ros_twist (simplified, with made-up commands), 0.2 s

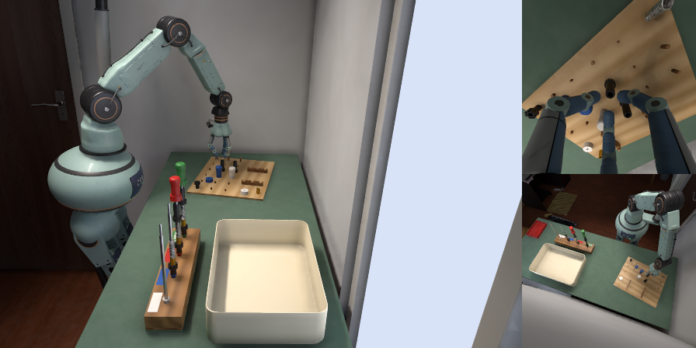R 402 283 97, 0 0 -100, 97 23 0, 29, tips 0 -23 146, 20 11 147, -20 11 147. Base. Camera 527 -1444 776, 3 91 -41, 100 -2 3

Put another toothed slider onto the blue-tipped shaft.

twist: {linear: {x: 0.005, y: 0.000, z: -0.083}, angular: {x: 0.01, y: 0.02, z: 0.00}}
gripper: {position: 0.030}
thumb: {thumb_x: 0.000, thumb_y: 0.000, thumb_z: 0.000}
index: {index_x: 0.000, index_y: 0.000, index_z: 0.000}
middle: {middle_x: 0.000, middle_y: 0.000, middle_z: 0.000}
cmd_vel: {linear: {x: 0.000, y: 0.000}, angular: {z: 0.00}}
